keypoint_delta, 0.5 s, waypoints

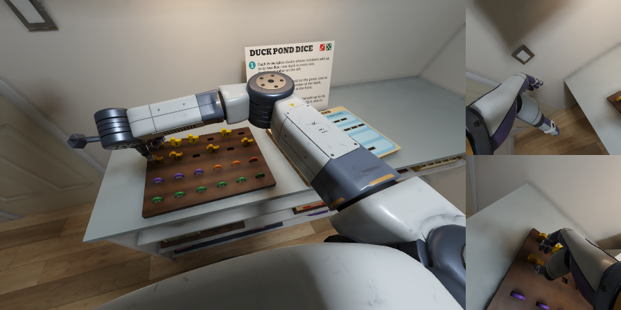R -274 411 338, 0 100 0, -25 0 97, 31, tips 15 24 124, 23 70 125, 6 70 125, -10 40 66, -22 39 60. L -508 68 367, 0 100 0, 25 0 -97, 96, tips 15 12 123, 21 -106 124, 4 -106 125, -13 -107 122, -28 -104 102. Base. Head -15 51. Camera 1286, 0 78 63, 100 0 0

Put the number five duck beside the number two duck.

R500533500496499514504499485t500508500i500491500m500492500r500500500l501500499 L500500500 B500500500
